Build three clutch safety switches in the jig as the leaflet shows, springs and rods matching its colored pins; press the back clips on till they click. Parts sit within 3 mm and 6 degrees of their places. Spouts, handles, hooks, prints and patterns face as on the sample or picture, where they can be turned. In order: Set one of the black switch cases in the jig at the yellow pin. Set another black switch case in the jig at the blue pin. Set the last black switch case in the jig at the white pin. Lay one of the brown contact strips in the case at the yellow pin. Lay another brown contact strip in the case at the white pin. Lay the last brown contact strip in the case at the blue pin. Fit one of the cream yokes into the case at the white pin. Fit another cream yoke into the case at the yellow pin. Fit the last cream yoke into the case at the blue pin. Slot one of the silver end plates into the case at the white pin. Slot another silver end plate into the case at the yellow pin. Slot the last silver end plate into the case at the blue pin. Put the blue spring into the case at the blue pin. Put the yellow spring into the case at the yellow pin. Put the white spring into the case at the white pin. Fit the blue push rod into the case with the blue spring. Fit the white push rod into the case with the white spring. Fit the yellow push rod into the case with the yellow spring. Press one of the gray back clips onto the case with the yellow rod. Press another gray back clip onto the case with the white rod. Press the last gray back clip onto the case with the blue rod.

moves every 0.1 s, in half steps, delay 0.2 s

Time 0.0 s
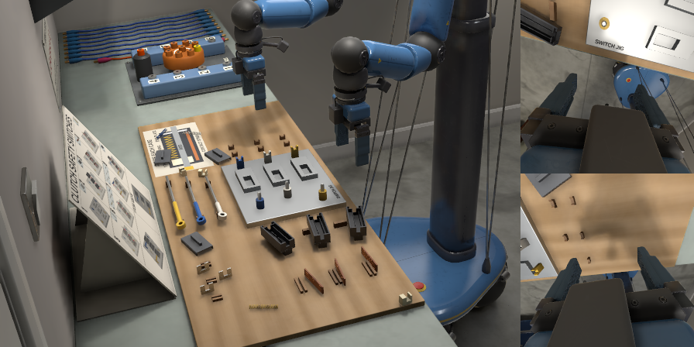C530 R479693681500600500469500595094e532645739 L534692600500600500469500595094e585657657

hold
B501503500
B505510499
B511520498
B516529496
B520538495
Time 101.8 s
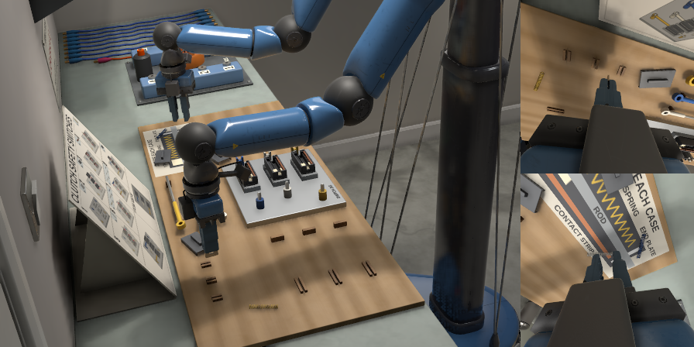C530 R421707688501600500402501522020e500648693 L459701544500600499466501594001e533649574

R468522510501512502500 L520488635502504499500
R486512504 L522488634502504499500
L522488634500504500500
R500500500 L520488635500504500500
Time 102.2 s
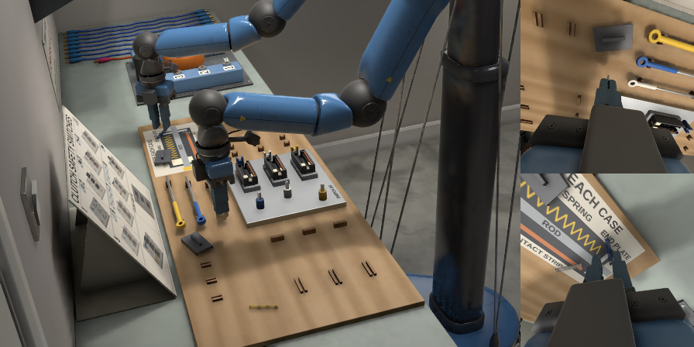C530 R413712691501600500405501532020e491640694 L463699570500600500469500595001e541655586

L520488635502504499500
L520490635502504499500
L518494624502504499500
L516498609502504499500
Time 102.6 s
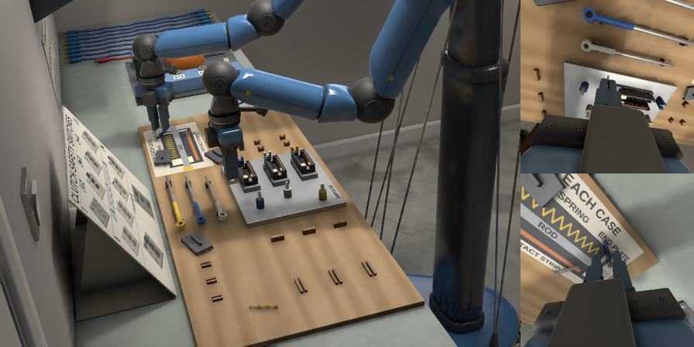C530 R412712691501600500405500532020e491641694 L467696599500600499471501596001e545657596

L511508580
L508516551
L504516526
L501514506
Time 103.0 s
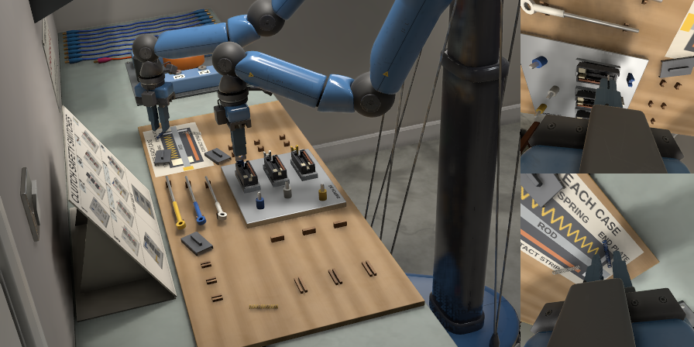C530 R412712691500600500405500532020e491641694 L471697620500600499473501596001e546657602

L500508500501502502500
hold
hold
hold
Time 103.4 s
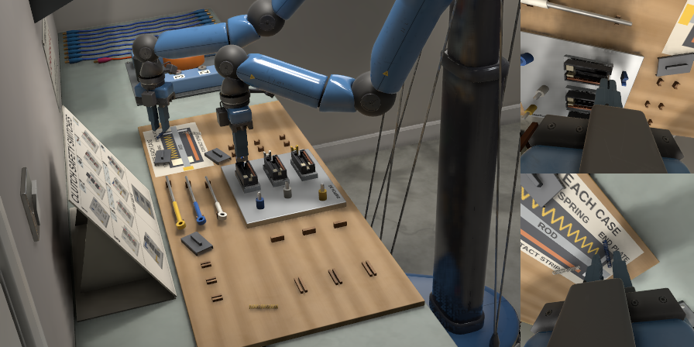C530 R412712691500600500405500532020e491641694 L471700622500600500474500597001e547658602

L500500500
L498502501
L498506501
L498508501
L500508500
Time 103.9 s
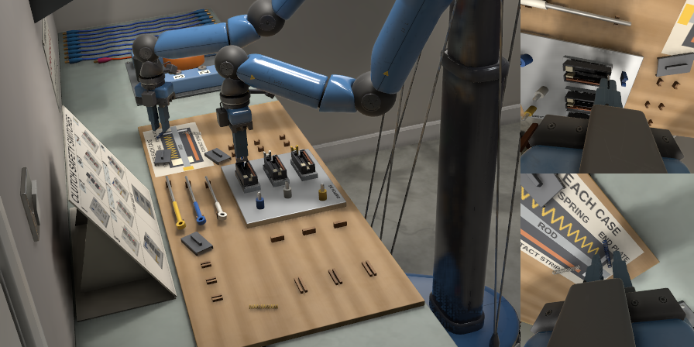C530 R412712691500600500405500532020e491641694 L471700622500600500474500597001e546658602

L501508502
L501508502499500498500
L500508500
L502510499497500499500
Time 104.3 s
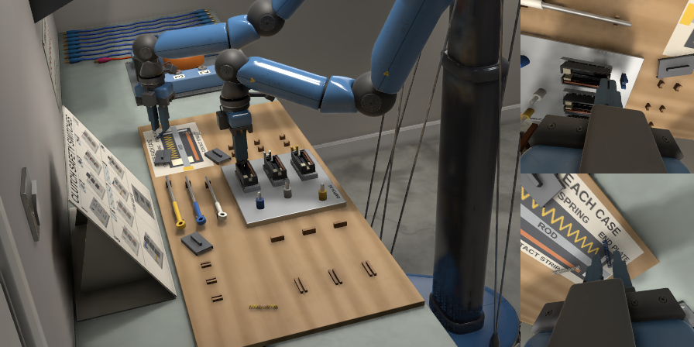C530 R412712691500600500405500532020e491641694 L470702622500600499474501597001e546658602

L502514499
L502516499
R497502499500502500500 L502518499
R497502499500500500500 L497500499500500500500
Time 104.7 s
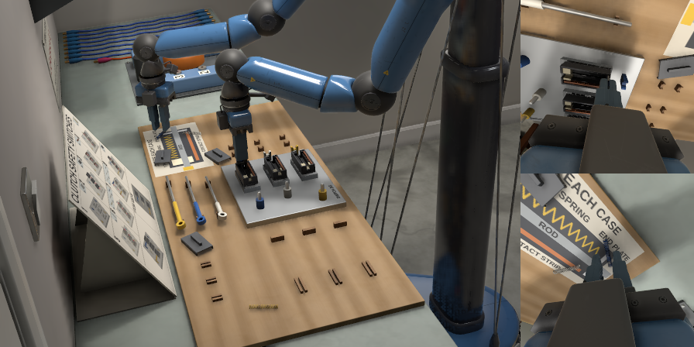C530 R413712691500600500405500532020e491640694 L471702622500600498474502597001e546657602

L499500498
hold
hold
hold
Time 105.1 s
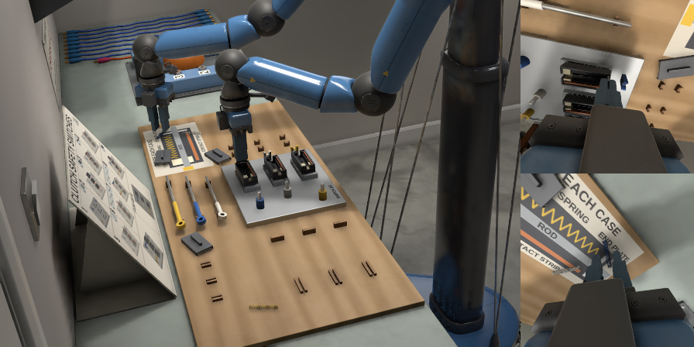C530 R412713691500600500405500532020e491641694 L470702622500600498474501597001e547658602

hold
hold
hold
hold
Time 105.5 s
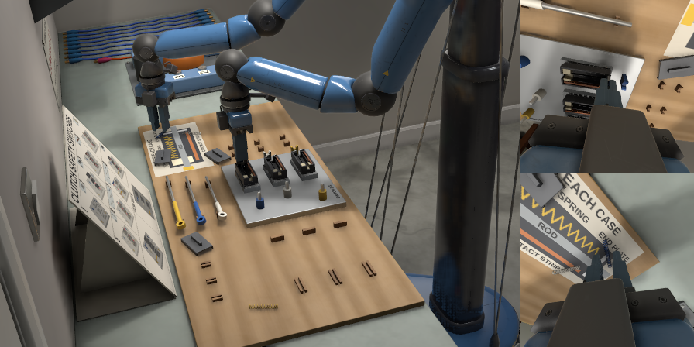C530 R412712691500600500405500532020e491641694 L470703622500600498474501597001e547658602

hold
hold
hold
hold
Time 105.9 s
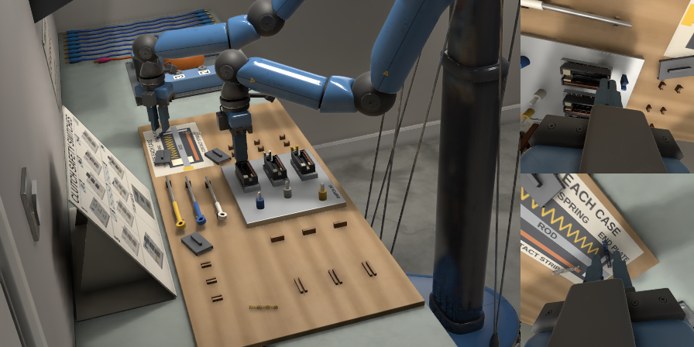C530 R412712691500600500405500532020e491641694 L470703622500600498474502597001e547658602

hold
hold
hold
hold
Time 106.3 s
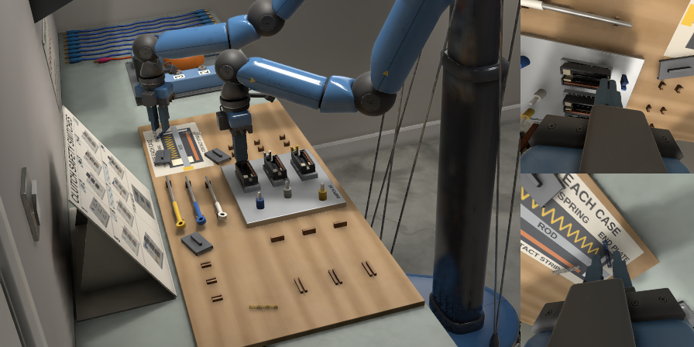C530 R412713691500600500405500532020e491641694 L470703622500600498474502597001e547658602

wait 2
L502502499499498498500
L502504499
L501506502
L501506502500498500500
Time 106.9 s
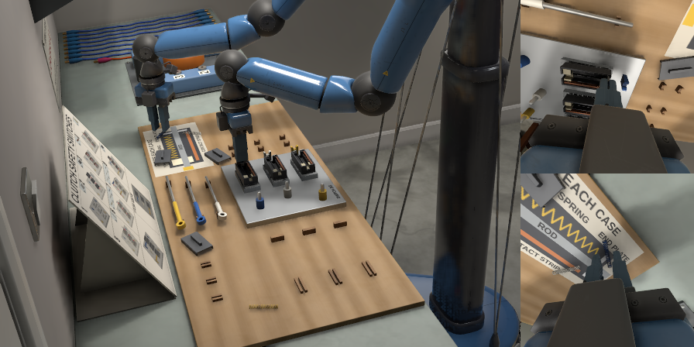C530 R412713691500600500405500532020e491641694 L471703622501600498473502596001e546657602

L500506500
L500506500
hold
hold
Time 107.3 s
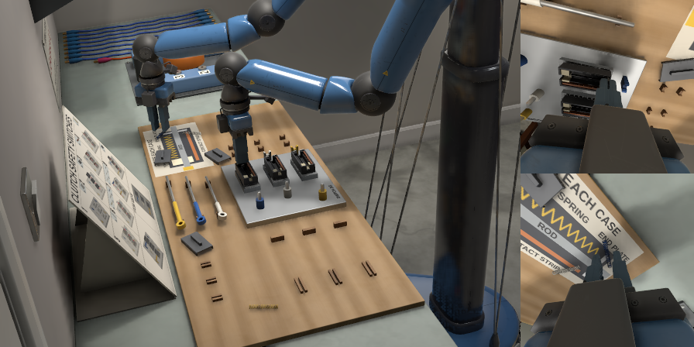C530 R412713691500600500405500532020e491641694 L470705622501600498473502596001e546658602

hold
R500502500
R500506500
R502512499
R502518499
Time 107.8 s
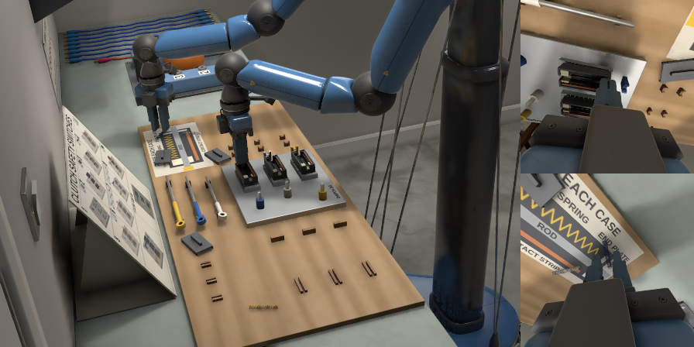C530 R412713691500600500405500532020e491640694 L471705622501600498473502596001e546658602

R500514500
R500508500500502500486 L500500500500500500511
R500504500
R500502500500500500500
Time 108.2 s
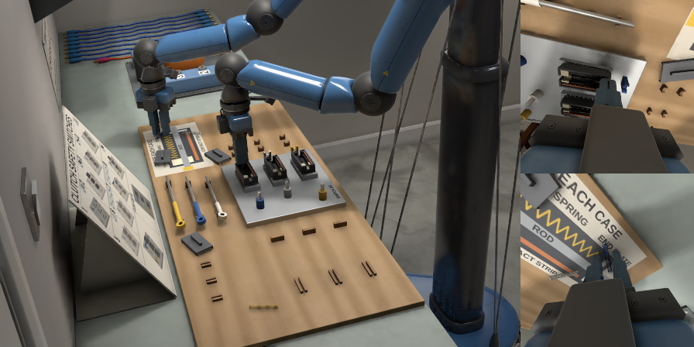C530 R412716691500600500405500533020e490640694 L470705622501600498473502596001e546658602

hold
hold
hold
hold
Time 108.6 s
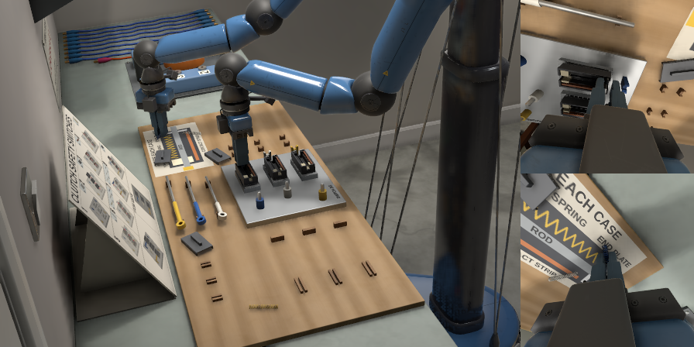C530 R412717691500600500405500533007e490640694 L470705622501600498473502596012e546658602

L500498500
R502496499 L500496500
R502490499 L500490500
R500482500 L501482497
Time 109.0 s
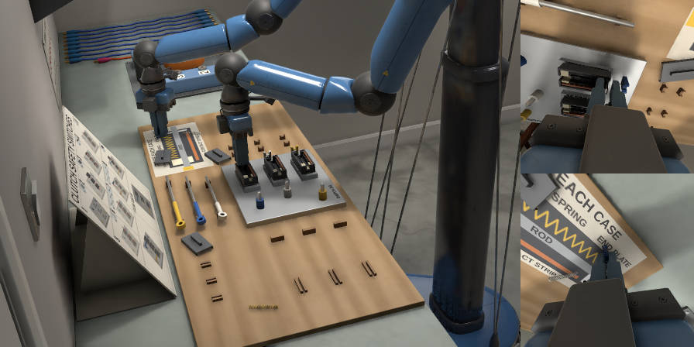C530 R412716690500600500405500533007e490640694 L470704622501600498473502596012e546657602

R500466500 L503474486
R502452499 L505470469500502500508
R510446489500498500500 L506478440500506500500
R520448474500494500500 L509488410500508500500
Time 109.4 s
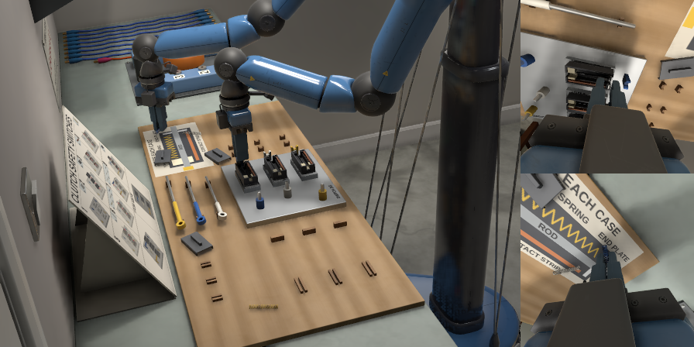C530 R412708690500600500405500532007e492641694 L471699617500600498474502597012e547658601

R537460452500488500500 L512498388500510500500
R555474428500484500500 L513506373500512500500
R568490408500480500500 L514512368499512498500
R578498397501476497500 L514510368500512500500
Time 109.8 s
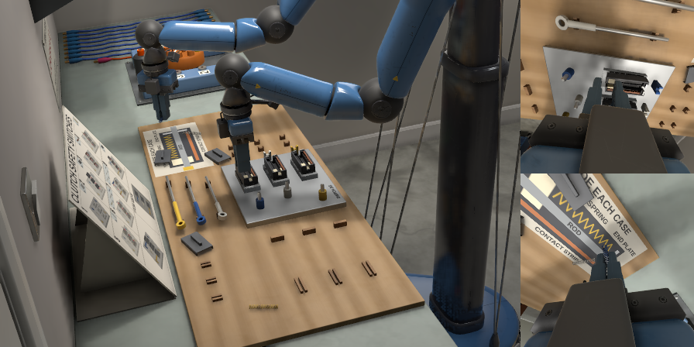C530 R422700678500600500403500523007e499647690 L473699592500600499482501598020e550660594

R582500395501476497500 L514510368500512500500
R582500392500476500500 L514512368498512501500
R582502392499476498500 L512512369498512501500
R582502392499476498500 L511510367499512498500
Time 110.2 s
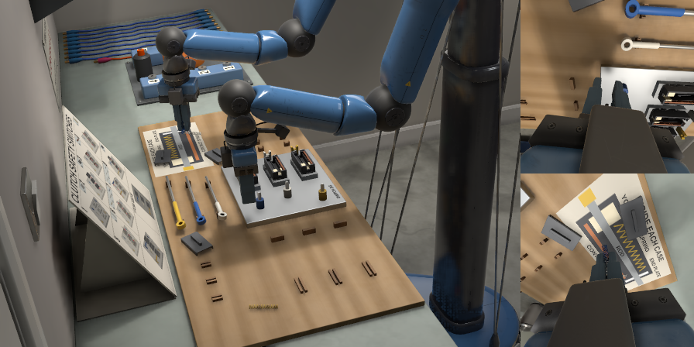C530 R437700657500600501400500507007e512654683 L476701566500600499490501599020e552660585

R581500393497474499500 L511510367499512498500
R581500393499476498500 L511510367498512501500
R580502396499476498500 L513510366498512501500
R576504401500478500500 L512510369500512500500
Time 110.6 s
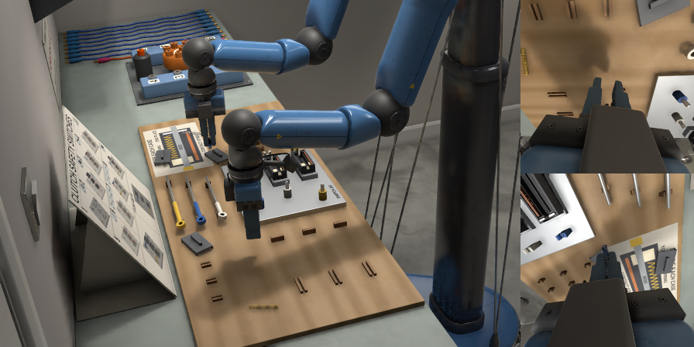C530 R458700631500600500401500486007e521656676 L479704533500600499500501600020e548657575

R561508419500482500500 L511514379500510500500
R546510440499486498500 L508516393498508501500
R526510466497492499500 L505520422498506501500
R510508485 L503522451497506499500
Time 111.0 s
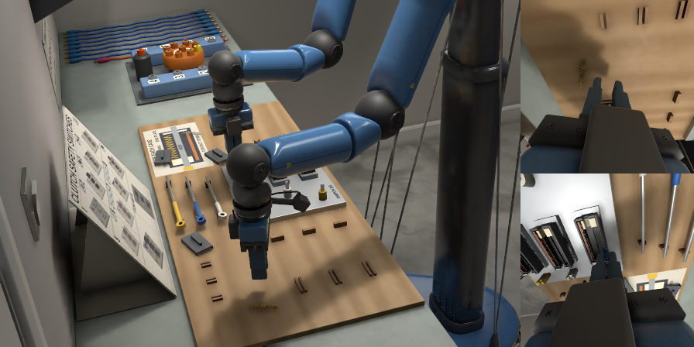C530 R469702615500600501403500474007e525656670 L482707510500600500507500600020e543650561

R502504496 L500520477
L499514494
R501500502
hold
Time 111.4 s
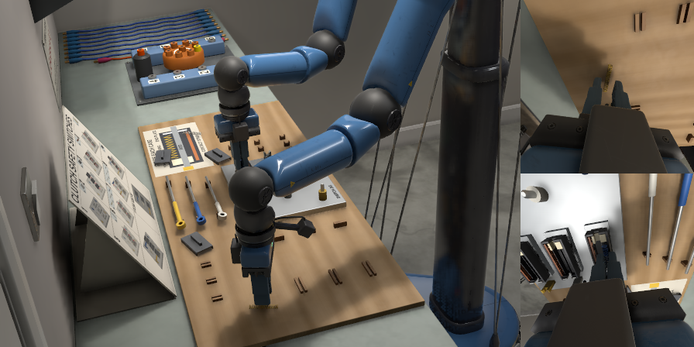C530 R471703613500600500404500473007e526656670 L482711503501600499510501600020e541648557

L500500500
R500498500500498500500
hold
R500500500
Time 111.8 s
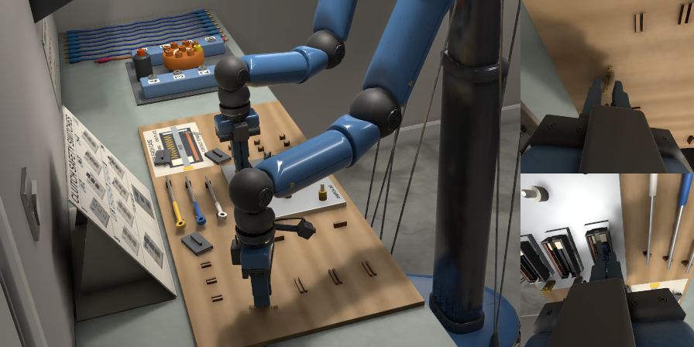C530 R471703613500600500404500472007e526656670 L482712503500600499510501600020e541648557

hold
R500502500
R500502500
R500504500
R500506500
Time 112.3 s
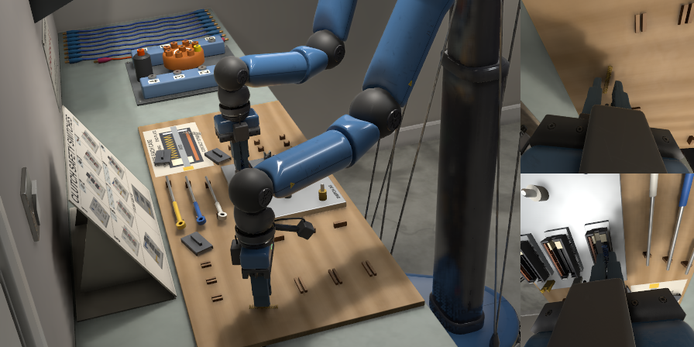C530 R471703613500600500404500472007e526656670 L482712503501600499510501600020e541648557

R500506500
R500504500
R500502500
hold
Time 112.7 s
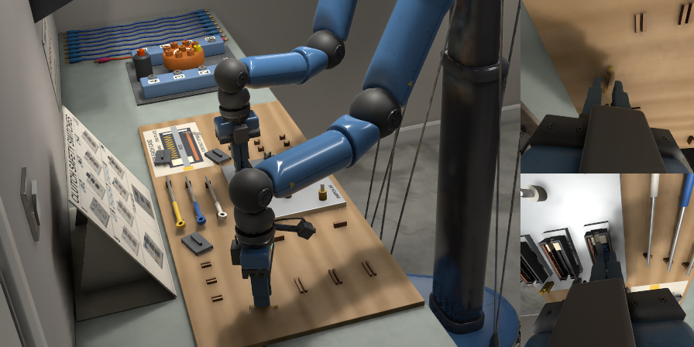C530 R470705613500600500404500472007e526656670 L482712503501600499510501600020e541648557

hold
L500502500
L500508500501500502500
L498516501
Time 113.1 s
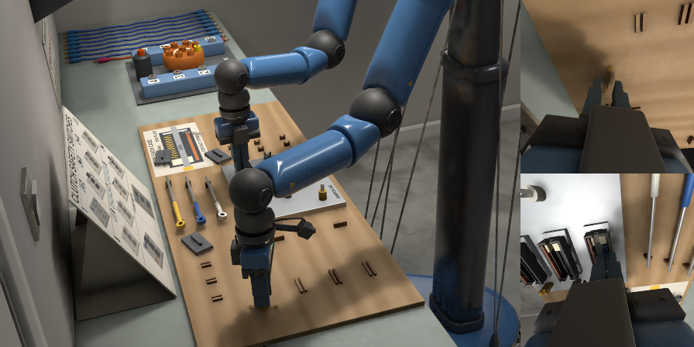C530 R470705613500600500404500472007e526656670 L482712503500600499510501600020e541648557

R500500500502500499500 L500520500
L500516500
R500500500500500500507 L500512500500500500486
hold
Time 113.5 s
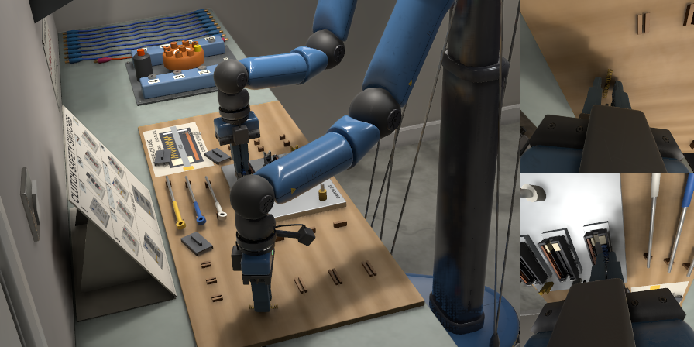C530 R470705613501600501404501472007e526656669 L482716503500600500510500600020e541647557

hold
hold
hold
hold
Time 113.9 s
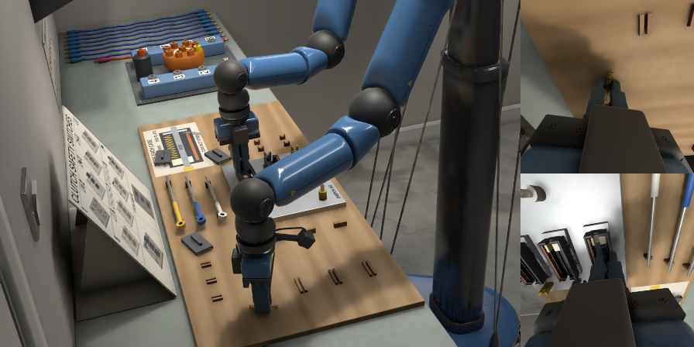C530 R470705613500600500404501472014e526656670 L482716503500600500510500600007e541647557

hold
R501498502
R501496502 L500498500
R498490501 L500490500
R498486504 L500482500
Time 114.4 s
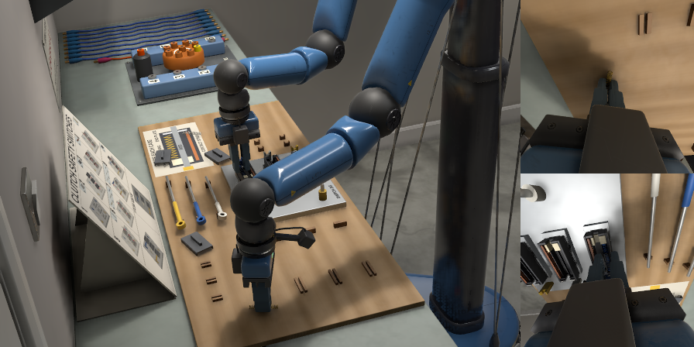C530 R470705613501600500404501472014e526656670 L482716503500600500510500600007e541647557

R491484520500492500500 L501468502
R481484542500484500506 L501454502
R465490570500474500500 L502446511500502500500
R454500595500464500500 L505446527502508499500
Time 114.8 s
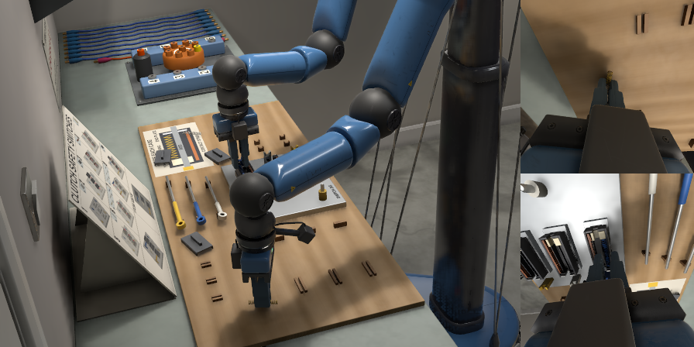C530 R469702616500600500405501468014e525657671 L482711503500600500510500600007e541648557

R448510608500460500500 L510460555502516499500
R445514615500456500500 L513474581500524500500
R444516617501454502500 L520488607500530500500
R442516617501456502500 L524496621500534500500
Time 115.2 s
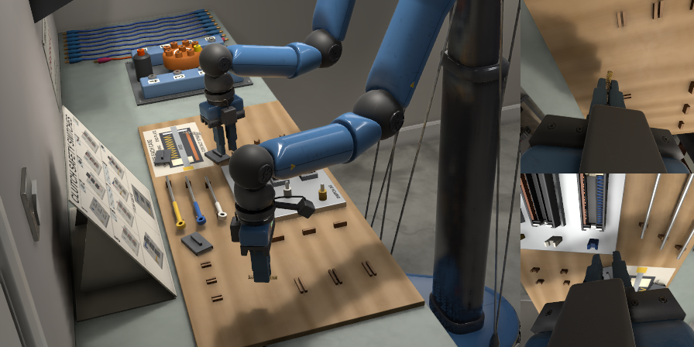C530 R457703641501600500420501440020e524659680 L484700515500600500521500598007e545653564

R443516616500456500500 L525502627500538500500
R443516616501454502500 L526502629502538499500
R444516613501456502500 L526502629502538499500
R445516607501458502500 L523502628502538499500
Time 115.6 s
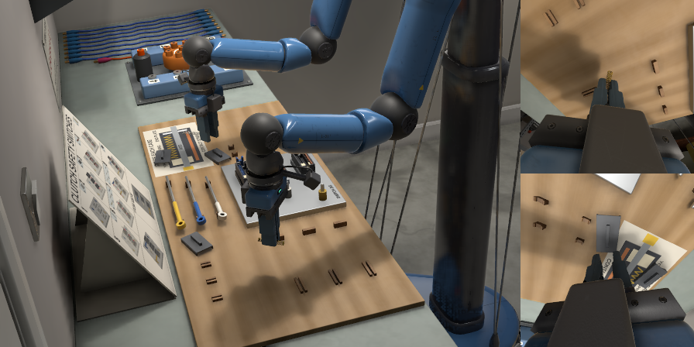C530 R446706663501600499441500419020e521658688 L488700538499600499544501590007e557661580

R455518588501466502500 L523502628502538499500
R466518564503474501500 L523502628502538499500
R482516536503484501500 L525502627502538499500
R492510514 L525502627500538500500
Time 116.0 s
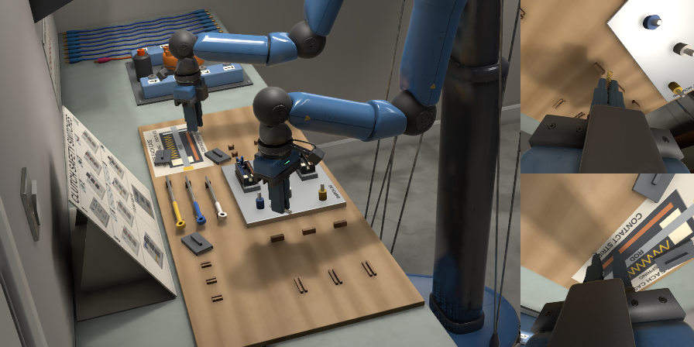C530 R436710685500600500467500406020e514656693 L494700567500600499567501574007e569664590

R498506504 L524502630501538502500
R500500500500500500500 L523502628503538501500
L524502626502538499500
R500500500 L523504619502536499500
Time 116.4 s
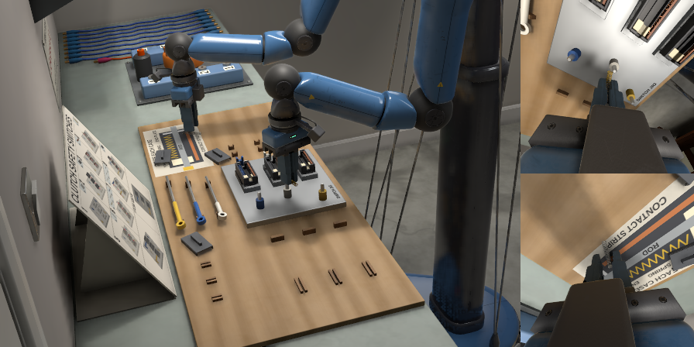C530 R434712688500600500471500404020e513656694 L500700598499600499587501549007e576665593

L517508599502528499500
L512512574502520499500
L507514543502512499500
L504510519503506501500
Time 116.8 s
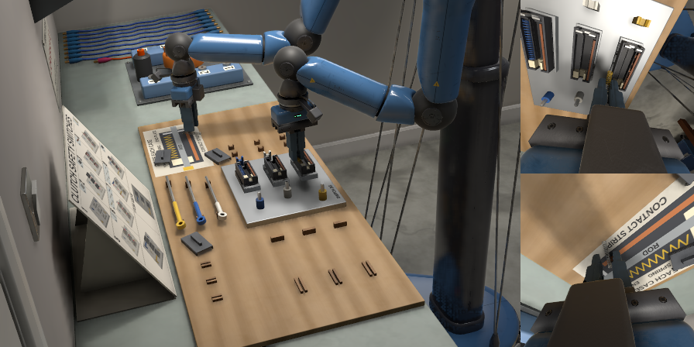C530 R434712688500600500471500404020e513656694 L504701620500600499596500528007e576665594

L501506506
hold
hold
hold
